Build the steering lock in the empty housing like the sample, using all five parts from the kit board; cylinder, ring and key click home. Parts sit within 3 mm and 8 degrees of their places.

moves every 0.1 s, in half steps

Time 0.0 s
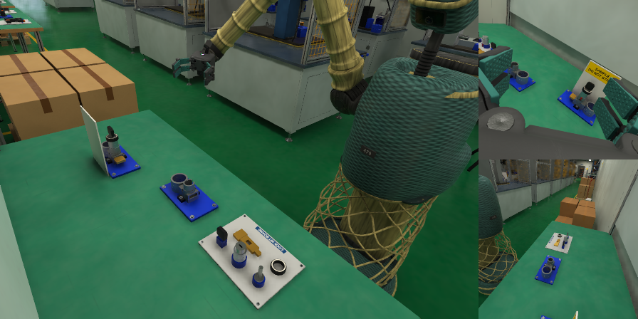C535 R456585500469518407405496531112e553492517

hold
R501500498
R502506489501498498500
R506516475503492495500e493504500
R510528457505488491500e491506504
R514538443507484488500e486508503
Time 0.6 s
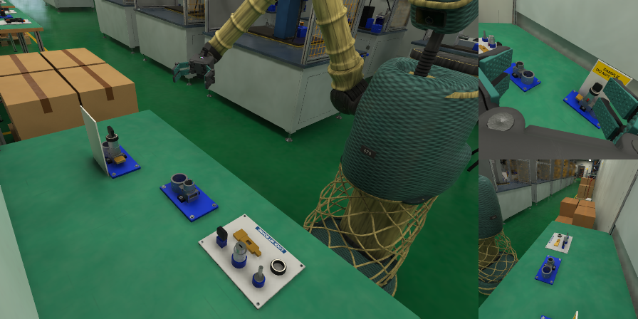C535 R457589495474520406403499526112e552493517

R519546430509480485500e482512499
R526552415510474483500e478514498
R534558406513470482500e475516499
R539560400517468484500e475516499
R546560397517466487500e475518499
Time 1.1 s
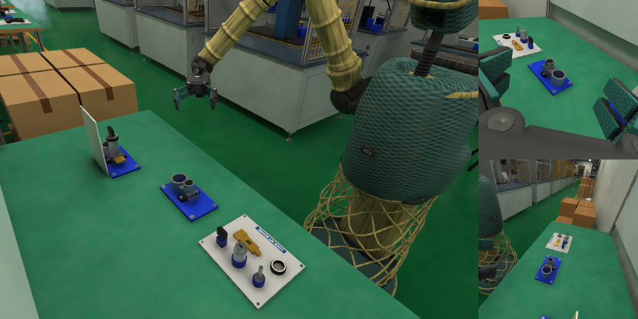C535 R465603471502533405401512502112e546496517

R554558392517464487500e472520500
R558552393518464490500e472520500
R560546394519464495500e472520500
R560540396517464499500e472522500
R559532398517464503500e471522501
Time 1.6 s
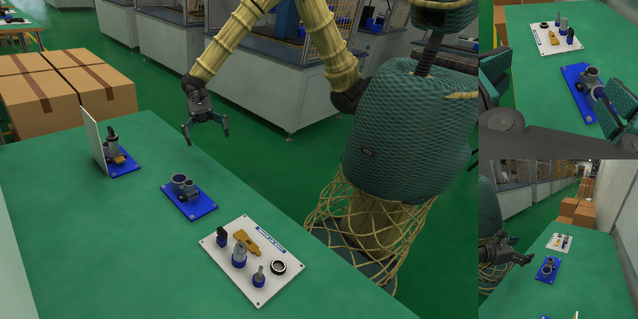C535 R480617443534546418406521472112e538502517

R555524402515466507500e473522502
R549514408510470511500e476520502
R546506413508474514500e477520503
R539498416505476515500e479518504
R532492424502480515500e479518504
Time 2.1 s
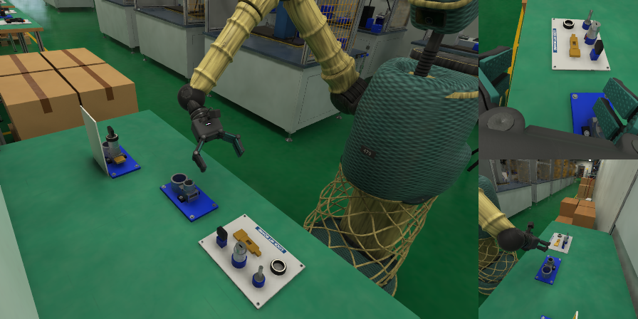C535 R492620420549556434415516451112e531508517

R526488429500484516500e480516506
R524482437498486515500e484514507
R519480446499488513500e487514506
R515482453497492512500e490512505
R511484462497494510500e490508505
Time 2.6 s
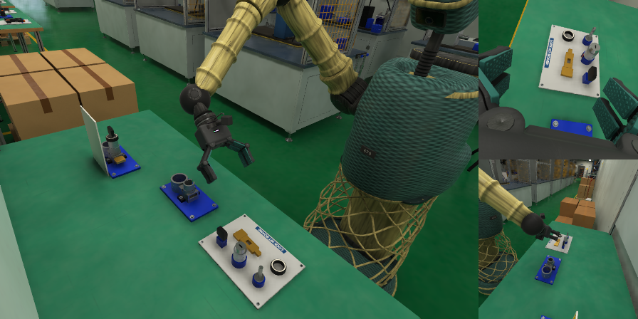C535 R499616401550563441421504438112e527512518

R508486475496496507500e492506505
R504492486e495504504
R501496494499500502500e498502503
R501498498
hold
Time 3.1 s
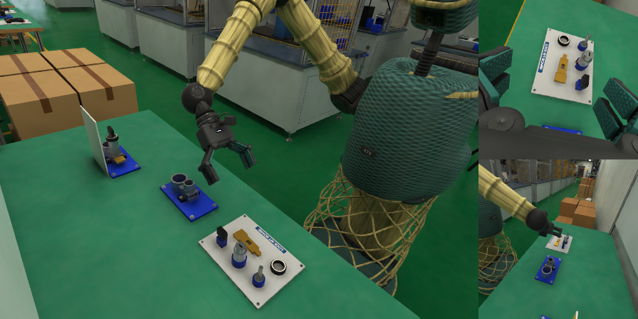C535 R500614398548564441423500437112e526513518

hold
R507510485500500500460e507496474
R514524469500500500460e515494444
R519544453502500501460e519500418
R520560447e505516421
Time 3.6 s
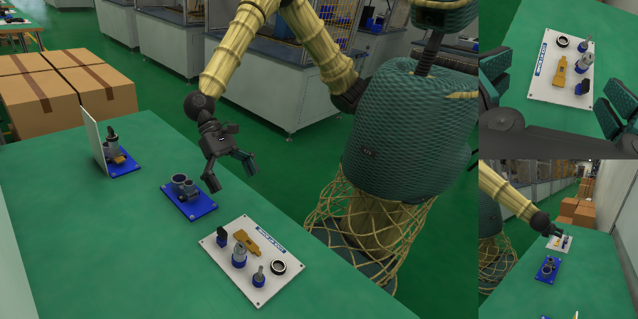C535 R502619392549564441423500436112e528513507

R518568455e487530445
R511570470e477536465
R509558482498502499460
R506542490500502500478
R502520497
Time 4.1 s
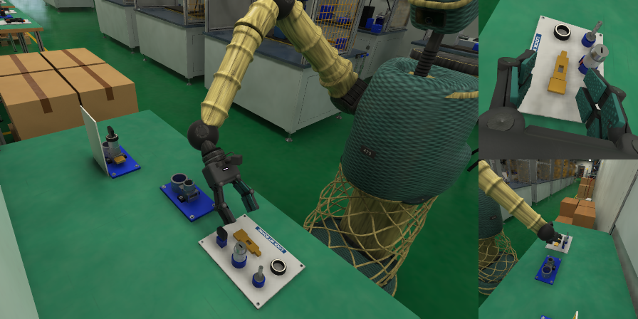C535 R505636384548565441422501437056e524521497

hold
hold
R502500501
hold
hold
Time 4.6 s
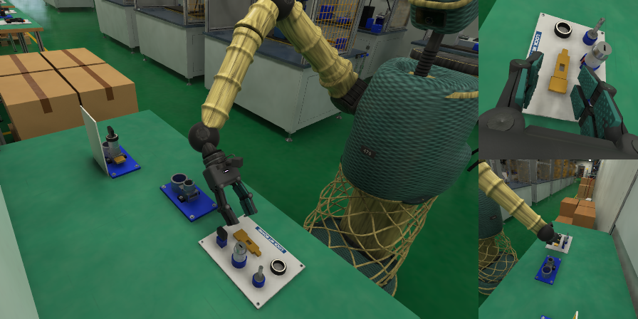C535 R506636384548565441422500437050e524521497

hold
R498516487498498499497
R499534478
R501542479
R504534486
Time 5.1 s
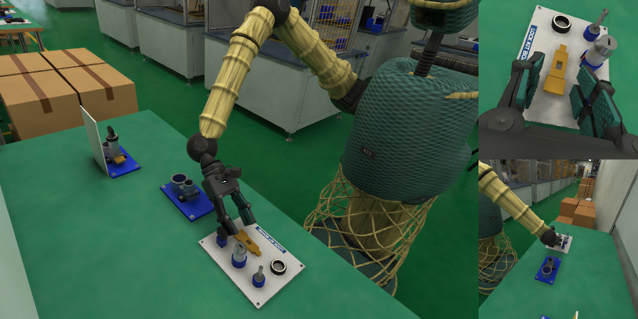C535 R505643380549564441423501436047e521526493

R504520493
hold
hold
hold
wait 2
R501500498499500502460
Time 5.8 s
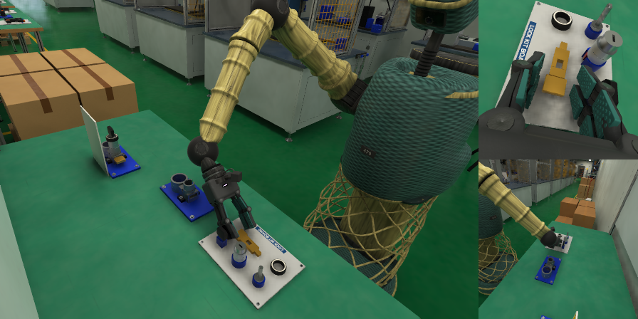C535 R506645380549564441423500437047e520527492

R501498498499500502460
R500498500500500500460
R500500500500500500465
hold
hold
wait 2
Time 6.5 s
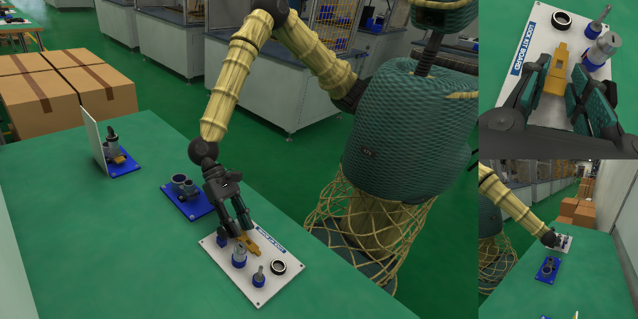C535 R506645380548564440423499437031e520527492

R502478501
R500454500
R501434498
R501430498500502500500
R497444501500512500500
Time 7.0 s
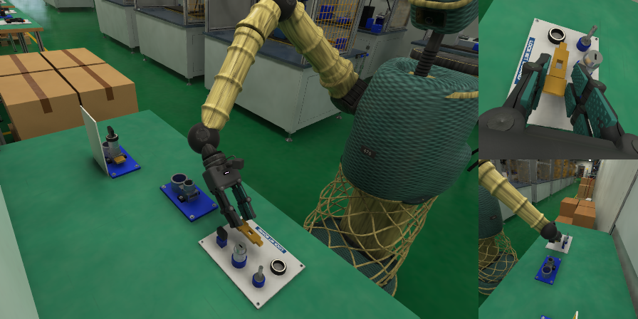C535 R506633380548564440422499437031e526520494

R496462502500524500500e516470531
R496476502498538499500
R492482502498552499500
R492484502500558500500
R492484502500558500500
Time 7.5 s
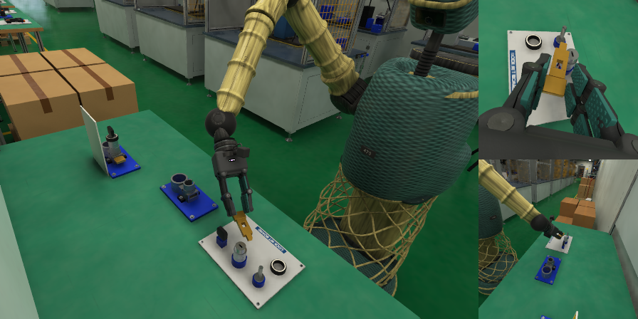C535 R504626380522564426404500471031e531511505

R491486504500558500500
R487490506500558500500
R489492507500556500500e432554590
R490494508500552500500e422574579
R486492508500554500500e436570552
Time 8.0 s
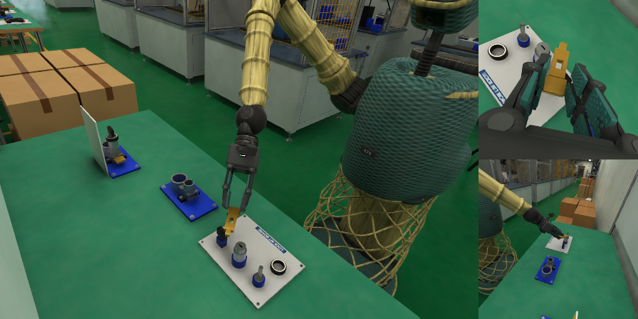C535 R501623381482564426403500523031e521518523

R484492507500556500500e458550519
R487494506499556502500e482524487
R486494508499558502500e501502461
R486498508499560502500e514490443
R486498508499558502500e523482432
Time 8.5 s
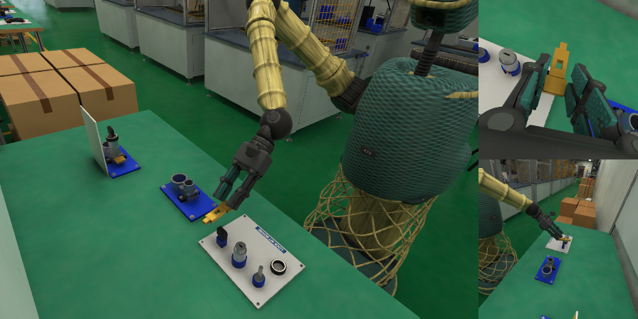C535 R496622384447564445428500570031e517523518

R486498508502558501500e528482426
R486498508502558501500e531484421
R486500508501558503500e531488418
R485500510501558503500e531492418
R488502509500560500500e528500419
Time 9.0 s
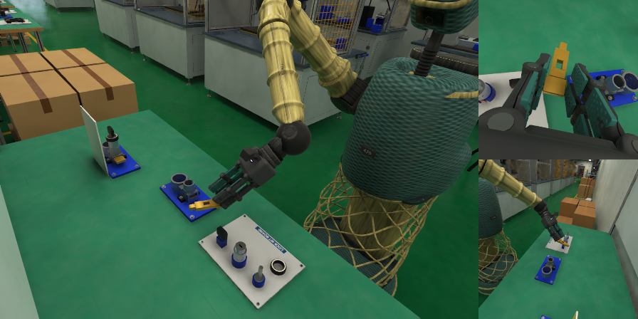C535 R492622387427564476469500595031e524520499

R488504509500560500500e524508421
R488504509501558503500e521514424
R489506507501558503500e518520427
R490508508500558500500e515526429
R491510506502558501500e510532433
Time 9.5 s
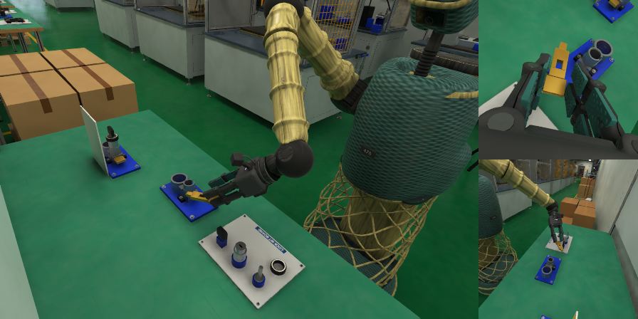C535 R489623389426565518523500597031e529524480

R492510505501558503500e508538437
R495512504501558503500e506542440
R495514504500552500500e501542449
R495518504500544500500e497540458
R495534504500528500500e494538468
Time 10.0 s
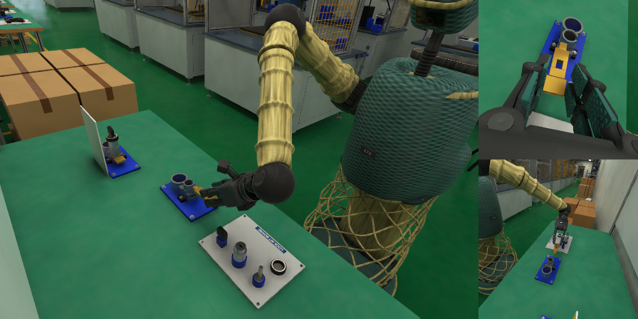C535 R487627391445565553569500573031e529535466

R497550501501512503500e490534478
R499552502
R500544500
R502528501
hold
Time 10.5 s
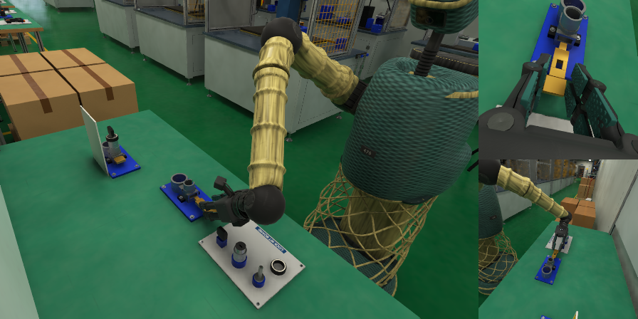C535 R486639392449564558575500566031e527542461

hold
hold
R496498502501500498500
R492500509
R490500513498502499500
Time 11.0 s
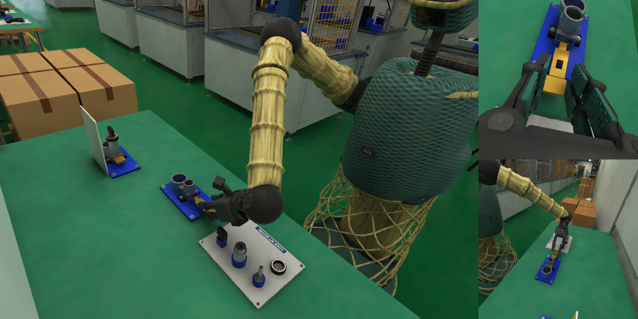C535 R486639393450564558575499566031e527542462

R490498513
R490498513
R491498511
R493498508
hold
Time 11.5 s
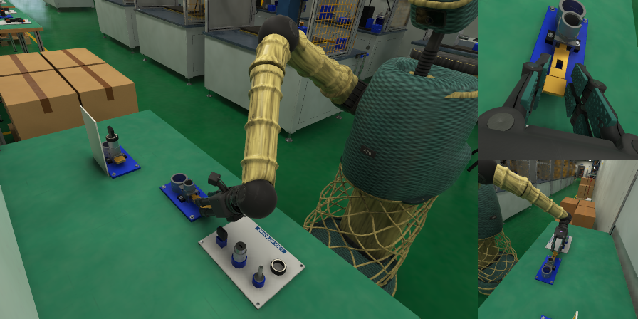C535 R483639396450565557575500566031e526541465

hold
R503498499
Re496504502
hold
R497500505
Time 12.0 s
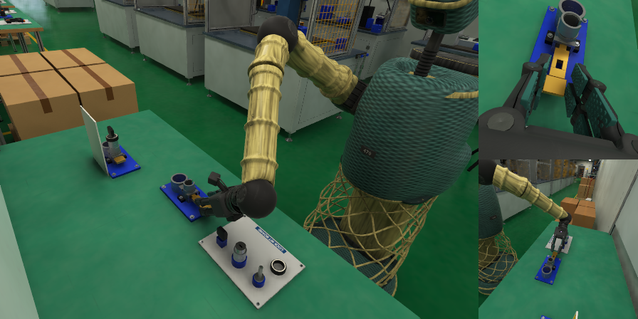C535 R483639396450565558575500566031e525541465

R489498514
R479498523
R471498532
R468500537e481498531
R469500535
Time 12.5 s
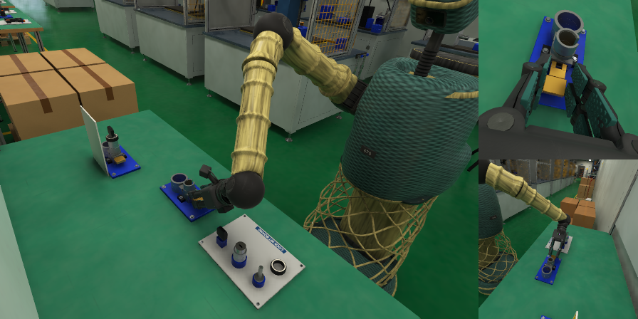C535 R476640404451565558576500565031e522540471

R475500529
R484498518
R492498509
R497498505
hold
hold
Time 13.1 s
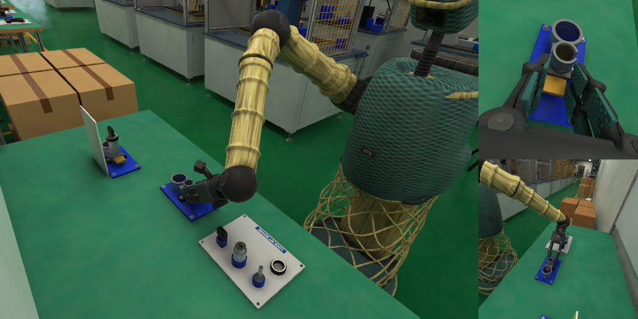C535 R473640407450565557575500566031e521539475

R499500502502500501517
hold
hold
hold
R507490492501498498500
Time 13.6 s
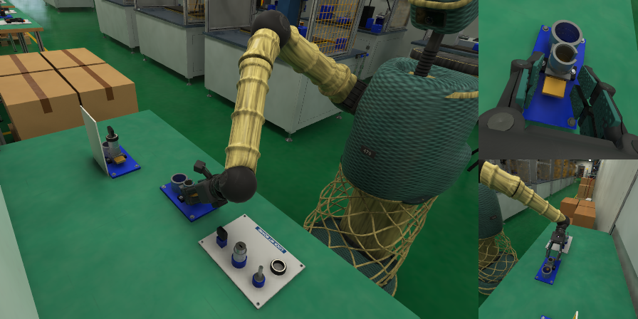C535 R473640407450565558575500566048e521539474

R514476480499492497500
R523464470499482497500e511478505
R529460464499470497497e514472511
R529464459500464496500e516468512
R530466458500462496500e516470512
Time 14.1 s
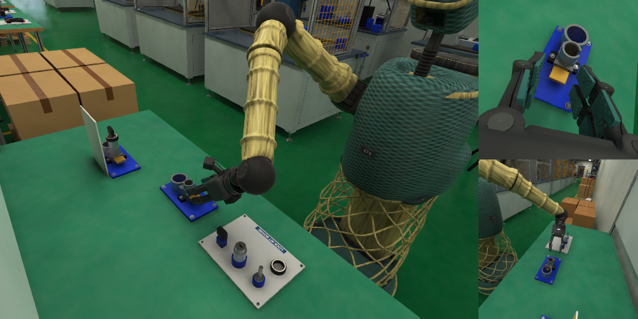C535 R479631399441566547561497580045e524533476

R533470452499462495500e514472511
R534476451499462495500e513478510
R534478451499462495500e511480509
R536484449499462495500e506486509
R536488449499462495500e505490508
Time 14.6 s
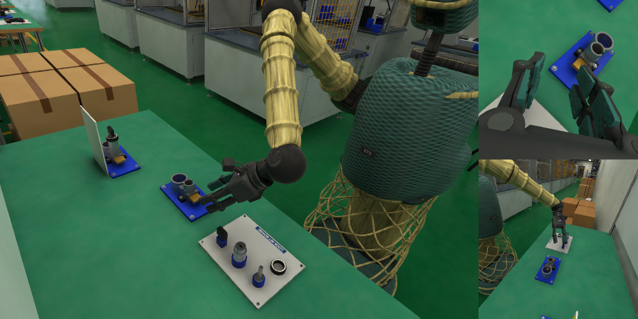C535 R488625386432569523528496596045e527527478

R537494447499462495500e504492505
R538496446499462495500e501496503
R538500448499462495500e498500503
R538502448499462495500e495502504
R537500447499462495500e492504505
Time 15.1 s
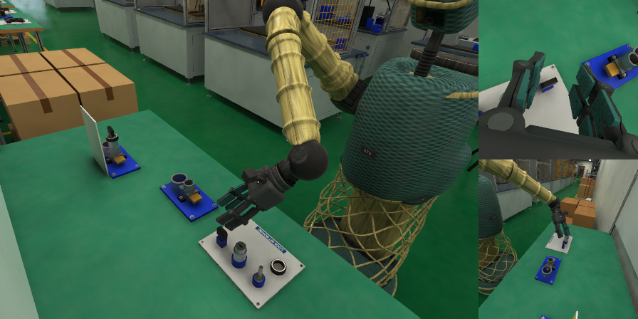C535 R498624372431573498493496600045e528526478

R537500447499462495500e492506505
R539502447499460495500e491510504
R538502448499460495500e488512504
R537500447499462495500e487514502
R538502446499462495500e487516502
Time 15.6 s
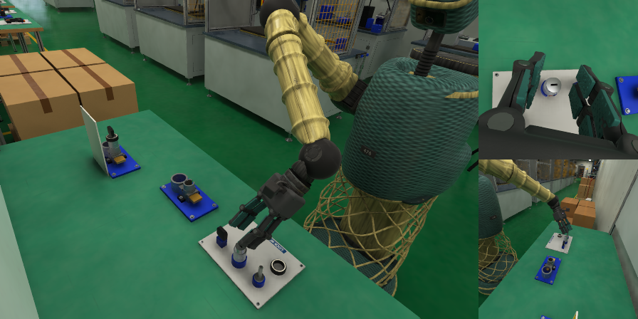C535 R509624357440576475458497591045e526529479

R539502447499462495500e486518501
R536504452499466495500e485520498
R529508459498472496500e487520494
R519512472499480497500
R510506487
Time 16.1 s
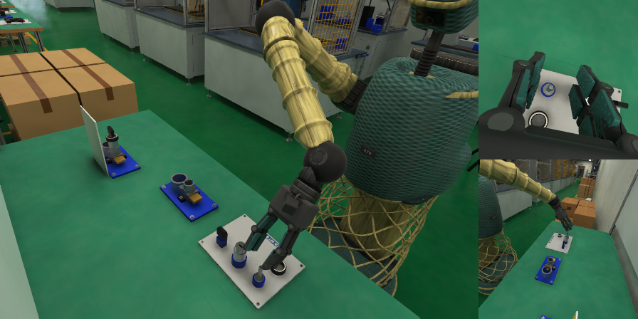C535 R517625346451577460435499576045e523533477

R504500498498498499500
hold
hold
R494520499501500498481
R490536497
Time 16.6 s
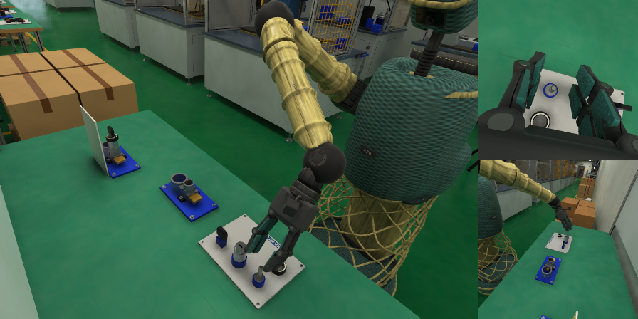C535 R517626345452577458434500575045e523534477

R490542497e490524489
R493534496
R497518498
hold
R500500500
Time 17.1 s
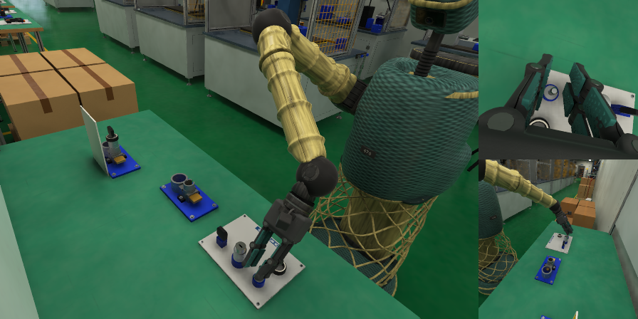C535 R515634344453578459434500575026e521538475

R500500500498502499474
hold
R500498500500500500500
hold
hold
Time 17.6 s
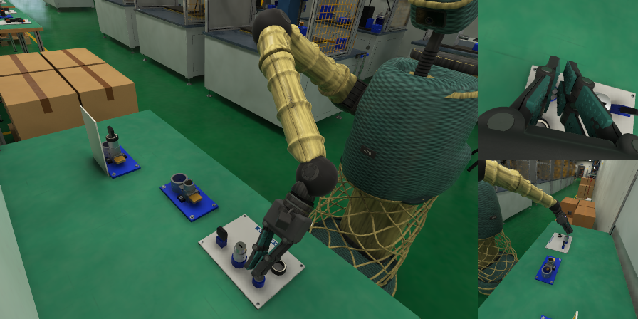C535 R515634344453578459434500575009e521538475

hold
R502478501
R501454503e505480515
R494428510e503472530
R484420523e499468544
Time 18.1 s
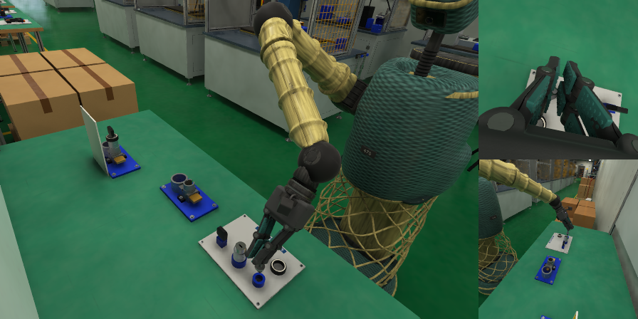C535 R515625345453578458434500575009e522534478

R466430545e488470565
R451450566e479478581
R442474580e472490588
R439490585e471498590
R438500587e471502590
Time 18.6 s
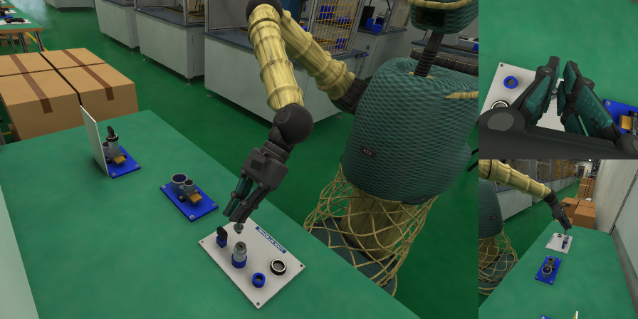C535 R500613365453577458434501575009e516529499

R437502586e474506589
R437500585e477508589
R439498585e480510591
R438498587e483512590
R438500587e486516589
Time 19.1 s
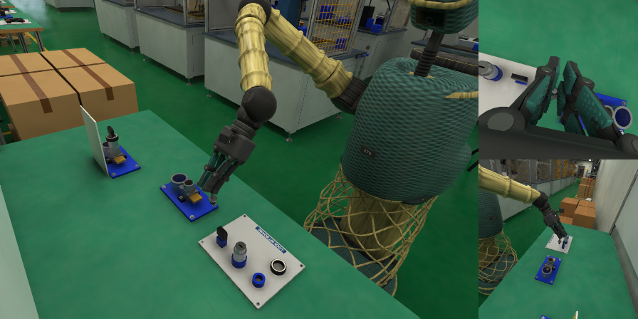C535 R483614389453578458434500575009e510532524

R437500586e487518591
R439500585e490520585
R443502578e494520580
R449510572e495522570
R462516552e495520551
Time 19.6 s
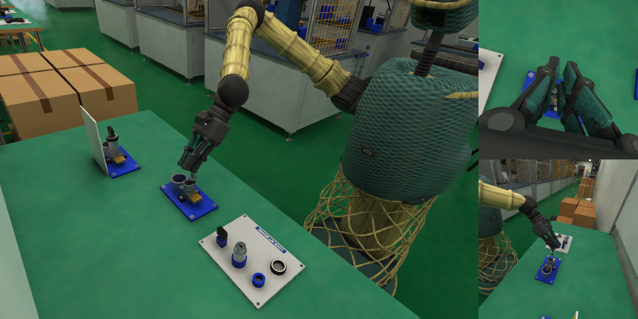C535 R469615408453578458434500575009e508538547

R475518534
R488512516
hold
hold
hold
hold
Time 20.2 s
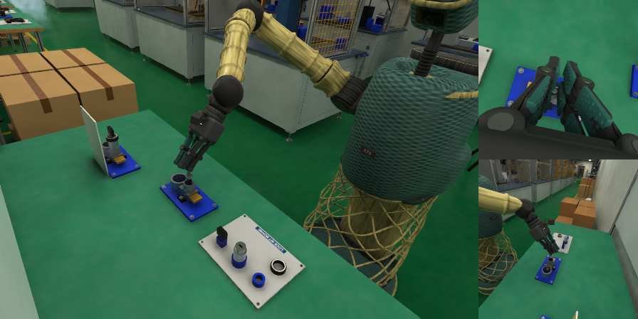C535 R465617413453578459434500575009e507540551

hold
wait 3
R501510498
R502520497501500498500
R502524497
R500522500
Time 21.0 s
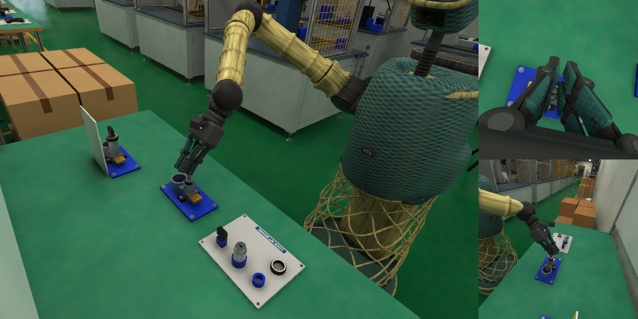C535 R465621413453578459434500575009e506540550

R502522501
R502522501e493514500
R503524499
R501522498498500499500
R503518499
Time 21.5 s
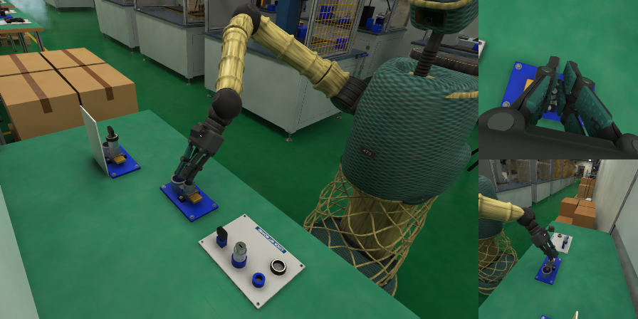C535 R465626413453578459434500575009e505543549

R503516499
R503510499
hold
hold
R501500498500500500517
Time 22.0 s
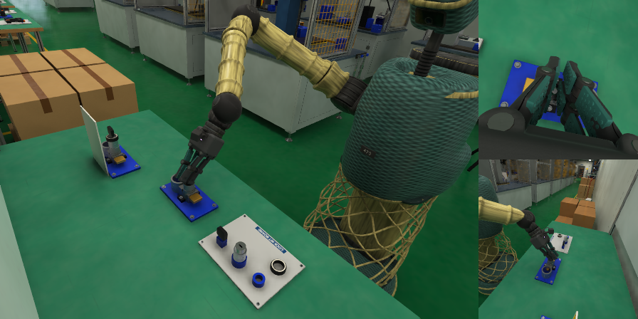C535 R465629413453578458434501575009e504544549

hold
hold
hold
R507494497500500500524
R516480489
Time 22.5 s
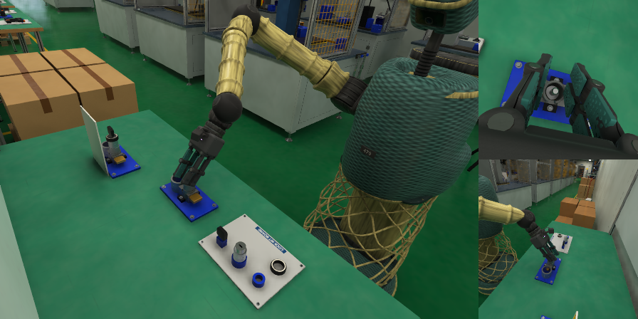C535 R466629413453578458434501575037e505543549

R530470474e507482481
R547470454e505480461
R554482437501500498500e505478438
R556492424e507478423
R556498419e507482415
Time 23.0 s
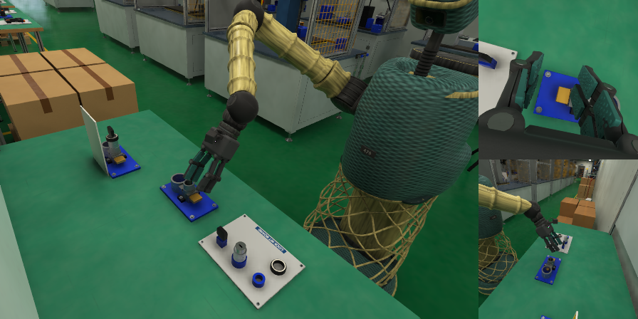C535 R477623399453578459434501575050e506538536

R559498419e508486414
R559500419e511488413
R558502420500498500500e515490413
R556500419e518492413
R557498418e520494414
